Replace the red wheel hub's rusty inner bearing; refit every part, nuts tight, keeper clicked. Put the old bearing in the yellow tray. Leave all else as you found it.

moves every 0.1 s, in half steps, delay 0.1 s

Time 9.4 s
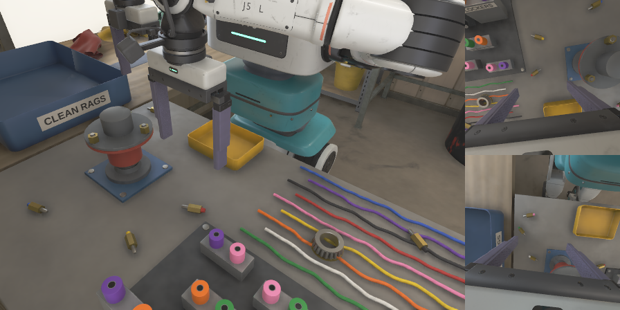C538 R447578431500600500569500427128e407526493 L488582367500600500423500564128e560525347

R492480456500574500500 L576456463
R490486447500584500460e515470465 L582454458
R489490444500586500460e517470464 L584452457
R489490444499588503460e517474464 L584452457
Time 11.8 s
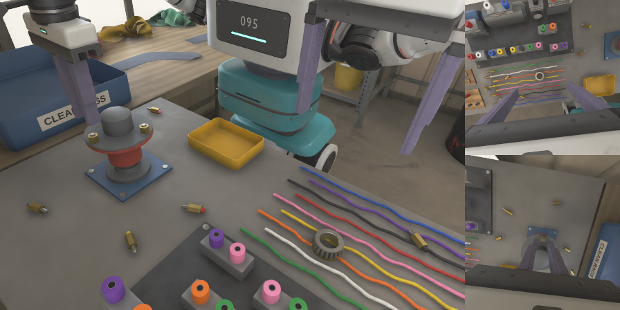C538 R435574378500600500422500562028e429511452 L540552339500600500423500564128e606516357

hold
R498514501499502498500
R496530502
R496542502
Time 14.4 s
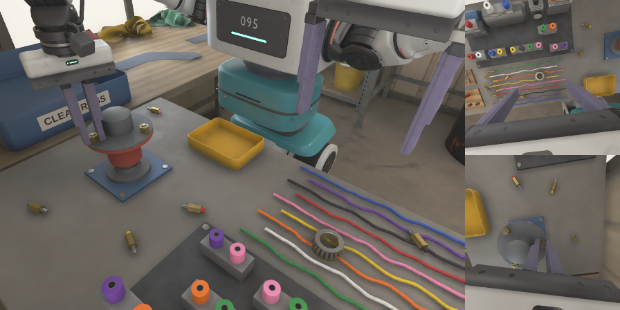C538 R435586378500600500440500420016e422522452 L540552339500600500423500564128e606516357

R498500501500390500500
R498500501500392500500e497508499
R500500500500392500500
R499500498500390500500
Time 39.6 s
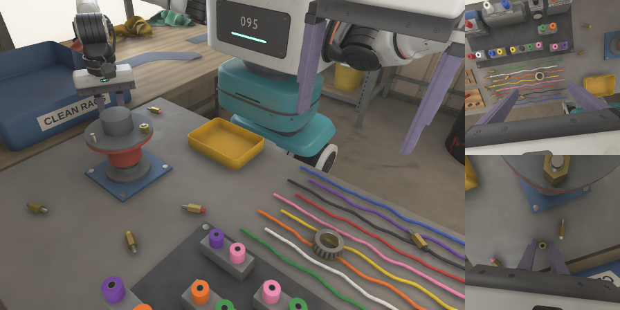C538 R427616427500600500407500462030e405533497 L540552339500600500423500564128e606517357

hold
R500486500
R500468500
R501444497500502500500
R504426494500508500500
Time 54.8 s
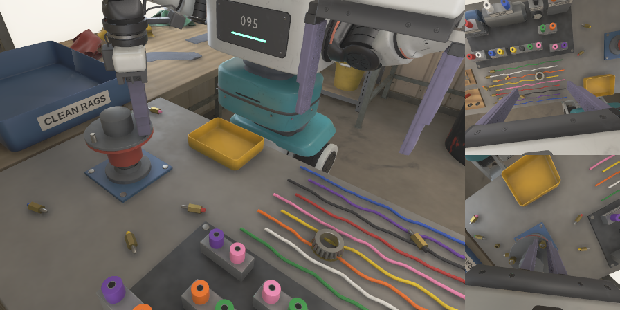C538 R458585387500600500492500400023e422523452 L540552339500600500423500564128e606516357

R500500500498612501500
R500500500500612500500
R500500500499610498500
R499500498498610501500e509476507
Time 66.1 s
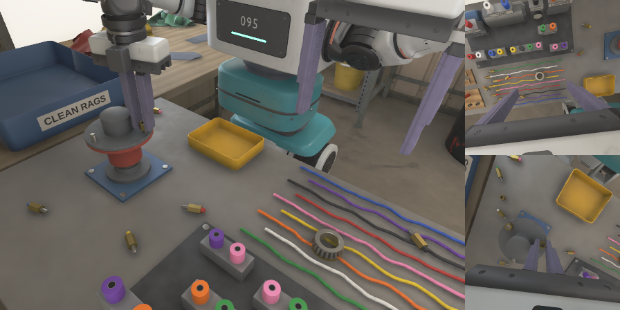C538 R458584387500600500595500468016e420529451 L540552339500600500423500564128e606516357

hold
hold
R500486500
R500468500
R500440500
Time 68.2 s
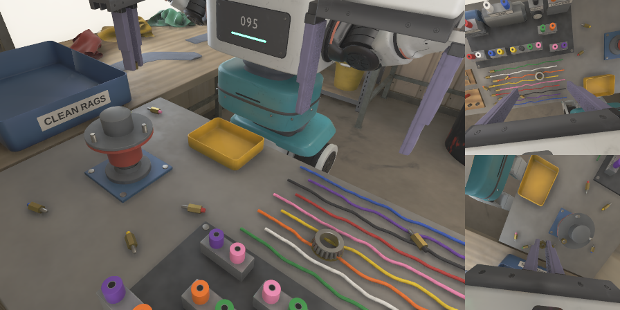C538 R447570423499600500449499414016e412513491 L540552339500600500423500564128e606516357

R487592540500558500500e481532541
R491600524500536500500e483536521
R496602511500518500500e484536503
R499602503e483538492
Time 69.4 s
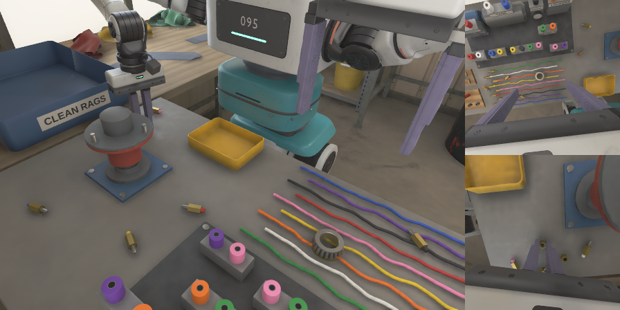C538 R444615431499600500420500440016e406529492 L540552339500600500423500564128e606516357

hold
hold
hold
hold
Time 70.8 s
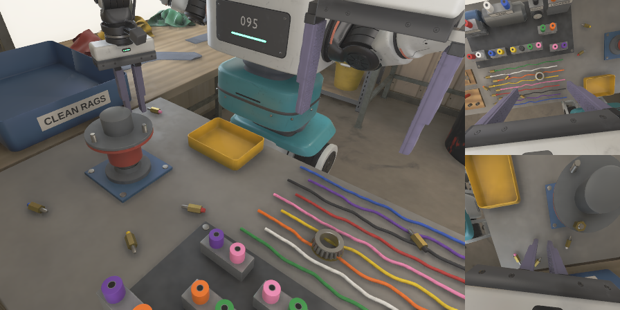C538 R442593420500600500415500448024e410518486 L540552339500600500423500564128e606516357

R488420436500518500500
R489426439500516500500
R491444449500512500500
R492468462498510501500
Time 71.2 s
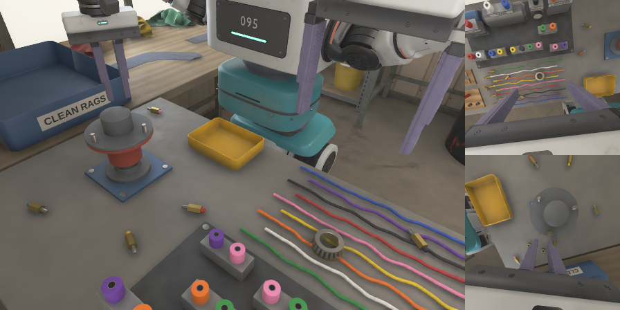C538 R439576406501600500409501459024e415512476 L540552339500600500423500564128e606516357

R495504478
R497532488
R498546494500502500500e496510495
R499546498
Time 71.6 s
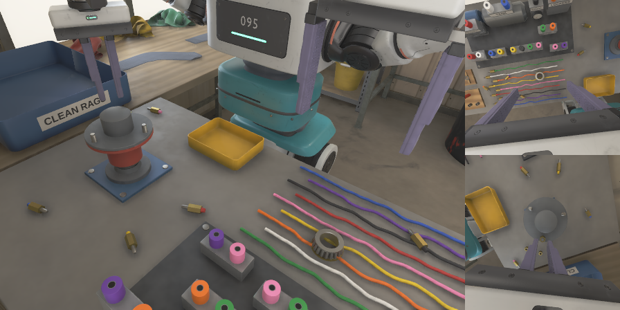C538 R438579402500600500407500463024e416513474 L540552339500600500423500564128e606516357

R501538502
R501530502498506501500
R500518500500534500500
R500506500500568500500
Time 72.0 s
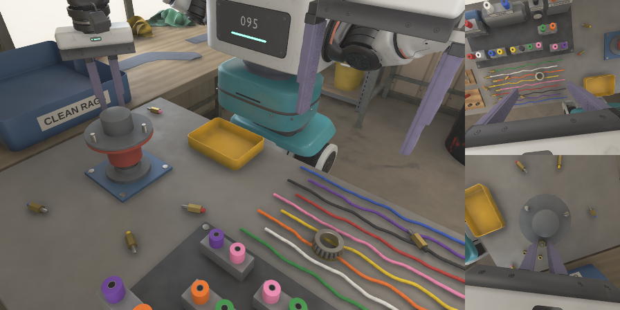C538 R438586402500600500404500473024e415515473 L540552339500600500423500564128e606516357

R500500500500592500500
R500500500500602500500e514474503
R499500498500598500500
R500498500500584500500
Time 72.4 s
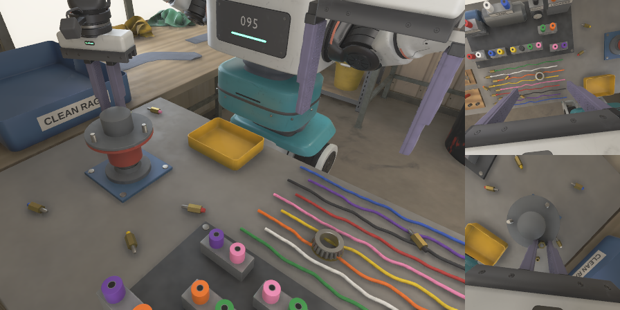C538 R438586402500600500406500535024e417510474 L540552339500600500423500564128e606516357

R500500500500550500500
R500500500
hold
R500500500500500500476
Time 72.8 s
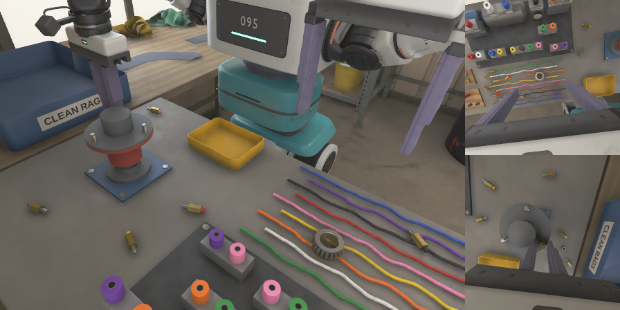C538 R438586402500600500421500562024e418509474 L540552339500600500423500564128e606516357

hold
hold
hold
hold
hold
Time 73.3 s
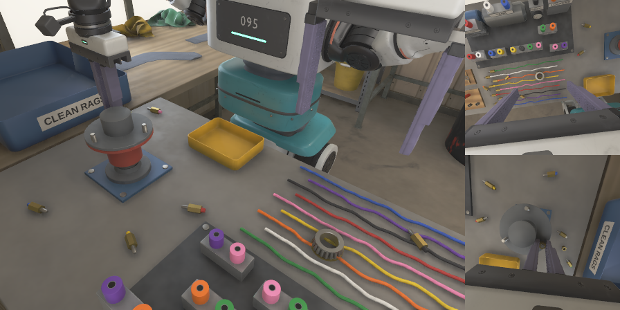C538 R438586402500600500421501562016e418509474 L540552339500600500423500564128e606516357

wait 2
R498500501500468500500
R498500501500432500500
R499500503500408500500
R499500503501396502500e490518498
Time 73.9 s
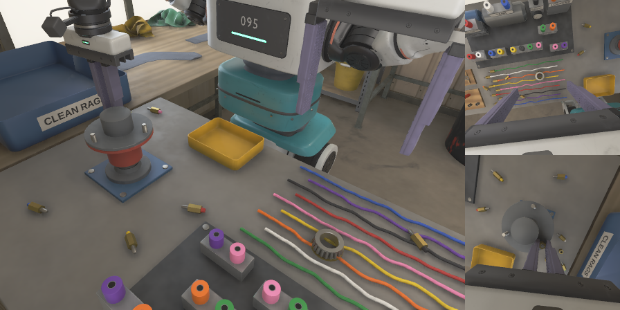C538 R438586402500600500406501533016e416513474 L540552339500600500423500564128e606516357

R498500501500390500500
R498500501500388500500
R498500501500388500500e491518499
R498500501500388500500
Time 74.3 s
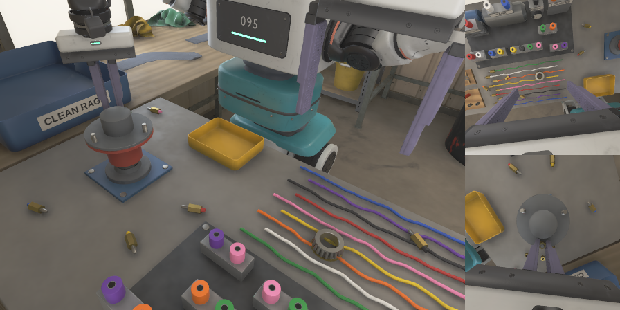C538 R439586402500600500412500453016e414517473 L540552339500600500423500564128e606516357

R498500501500390500500
R498500501500390500500
R498500501500388500500e493516499
R498500501500388500500
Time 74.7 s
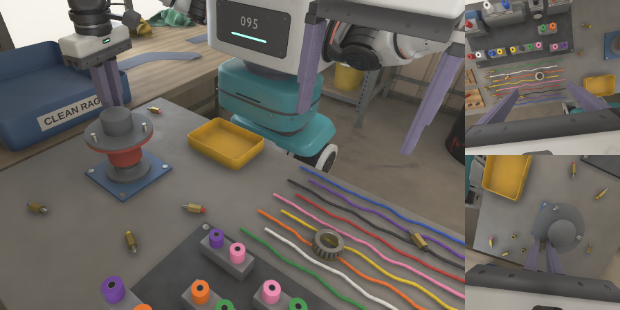C538 R438586402500600500476500403016e412521472 L540552339500600500423500564128e606516357

R498500501500390500500
R498500501500390500500e495514498
R499500498500388500500
R499500498500388500500
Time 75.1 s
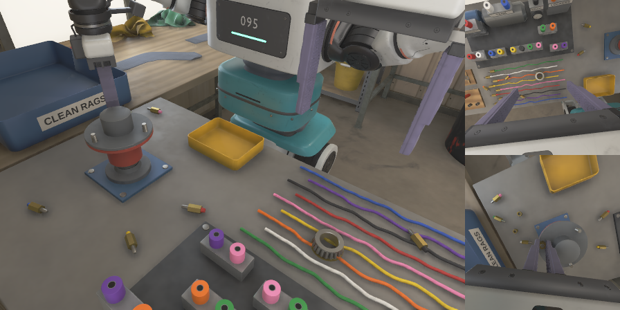C538 R438586402500600500556500417016e411525472 L540552339500600500423500564128e606516357

R499500498500390500500
R499500498500392500500e497510499
R501500497500402500500
R501500497500420500510
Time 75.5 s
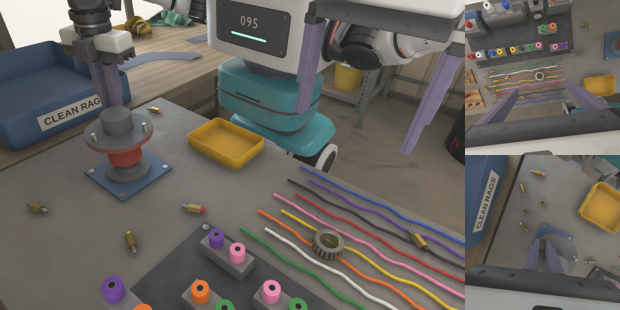C538 R438586402500600500600500492016e410528471 L540552339500600500423500564128e606516357

R501500497500454500507
R501500497500484500500
hold
hold
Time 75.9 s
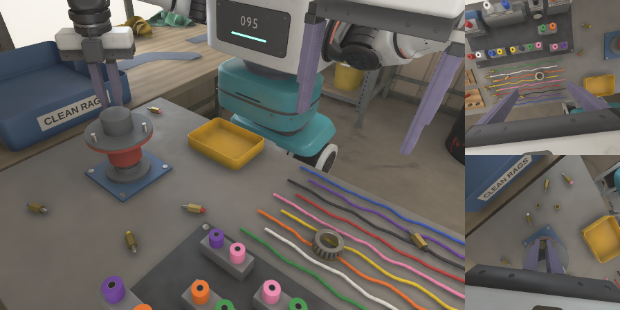C538 R438586402500600500599500513023e410529471 L540552339500600500423500564128e606516357

R503500501
R503500501500506500500
R500500500500536500500
R500500500500568500500
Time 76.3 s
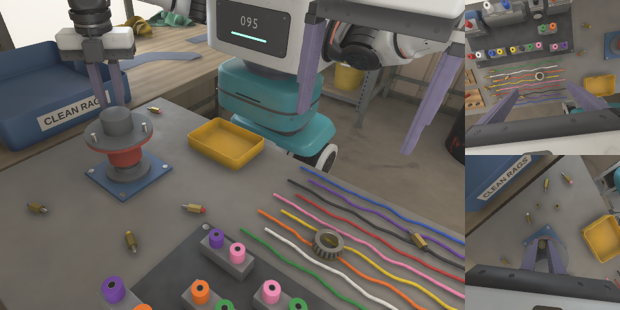C538 R438586402500600500600500508023e410529471 L540552339500600500423500564128e606516357

R500498500500592500500e504484505
R500498500500606500500
R500500500500610500500
R500500500500610500500e504482505
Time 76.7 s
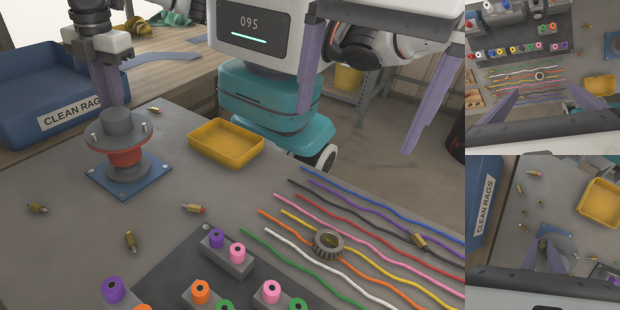C538 R438586402500600500574500433023e411526471 L540552339500600500423500564128e606517357

R500500500500612500500
R502500499500612500500
R500502500500610500500e505482507
R500500500498610501500
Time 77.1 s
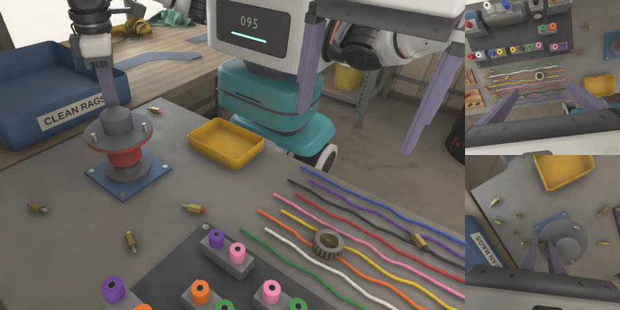C538 R438586402500600500510500400023e412522472 L540552339500600500423500564128e606516357

R500500500498612501500
R500500500500612500500e507480506
R500500500499610498500
R500498500500610500500
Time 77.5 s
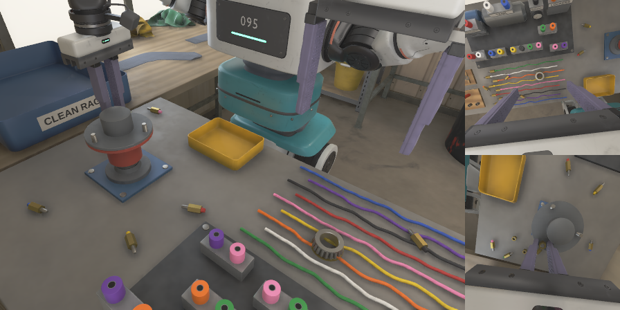C538 R438586402500600500433500426023e413518473 L540552339500600500423500564128e606516357

R500500500500612500500e511478504
R502500499500612500500
R500500500500610500500
R500500500500610500500e512476503
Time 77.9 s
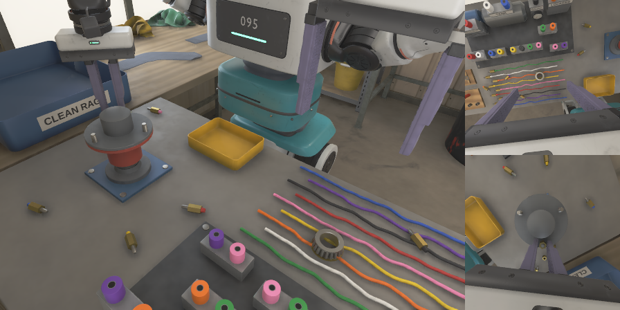C538 R438586402500600500400500501023e416513473 L540552339500600500423500564128e606517357

R500500500500612500500
R500500500500612500500
R500500500500610500500e517472504
R500498500500610500500
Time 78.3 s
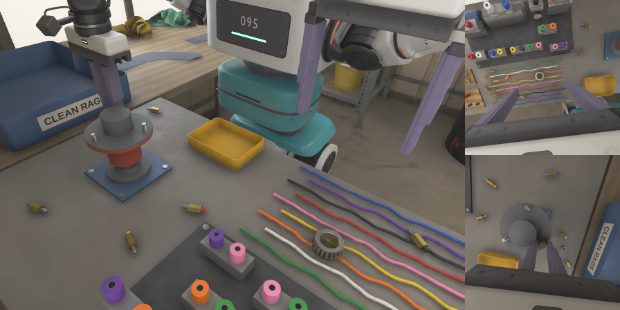C538 R438586402500600500434500575023e419508474 L540552339500600500423500564128e606516357

R500498500500610500500
R500500500500610500500
R500500500501600502500
R500500500501584502500
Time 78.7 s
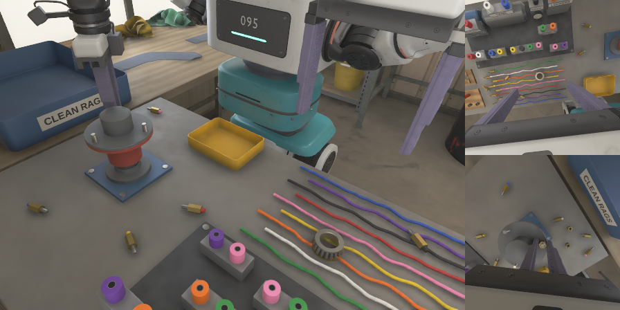C538 R438586402500600500510500600023e423502474 L540552339500600500423500564128e606516357

R500500500500550500500
hold
hold
R500500500500500500477
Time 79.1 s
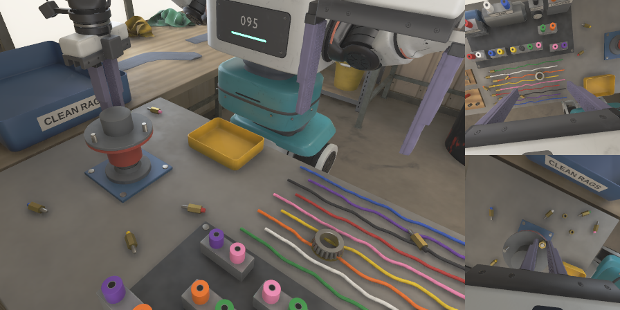C538 R438586402500600500539500592023e424501474 L540552339500600500423500564128e606516357

hold
hold
hold
hold
hold
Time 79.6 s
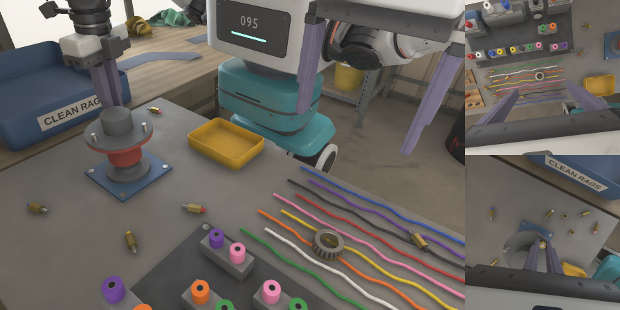C538 R438586402500600500539500592016e424501474 L540552339500600500423500564128e606516357

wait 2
R500500500500470500500
R500500500500436500500
R500500500500412500500
R500500500500398500500
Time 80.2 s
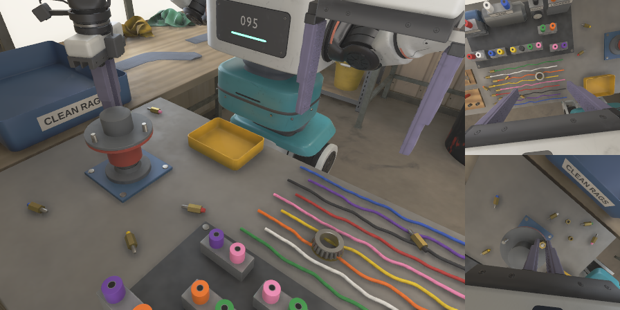C538 R438586402500600500499500600016e422504474 L540552339500600500423500564128e606516357

R500500500500390500500
R500500500500388500500
R500500500500388500500
R502500499500390500500e488520498
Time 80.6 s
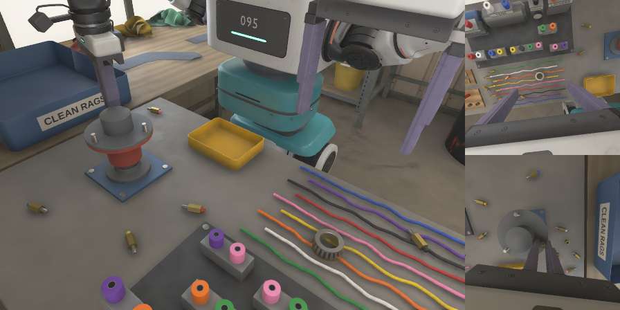C538 R438586402500600500425500567016e417511474 L540552339500600500423500564128e606516357

R502500499500390500500
R502500499500388500500
R502500499500388500500
R502500499500390500500e492518497
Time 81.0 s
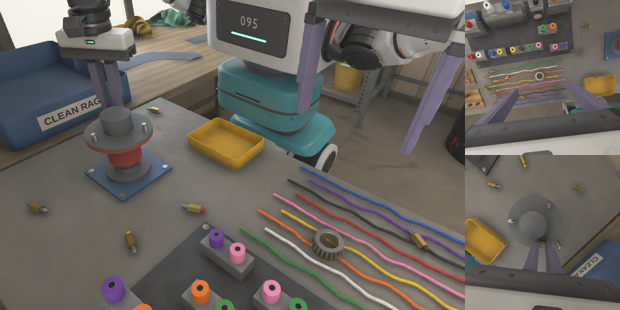C538 R438586402500600500401500489016e414516473 L540552339500600500423500564128e606516357

R502500499500390500500
R502500499500388500500
R502500499500388500500
R502500499500388500500e494514496
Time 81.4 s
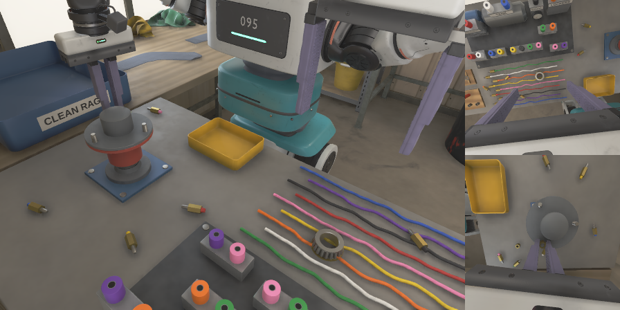C538 R438585402500600500441500419016e412520473 L540552339500600500423500564128e606516357

R502500499500390500500
R502500499500390500500
R502500499500388500500
R502500499500388500500e497514497
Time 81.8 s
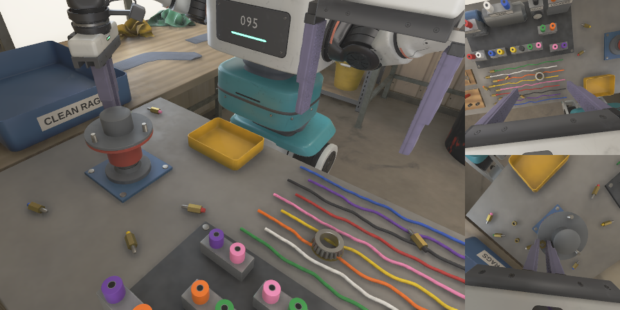C538 R438585402500600500521500402016e411524472 L540552339500600500423500564128e606516357

R503500501500390500500
R503500501500390500500
R503500501500388500500
R502500499500390500500e497508499
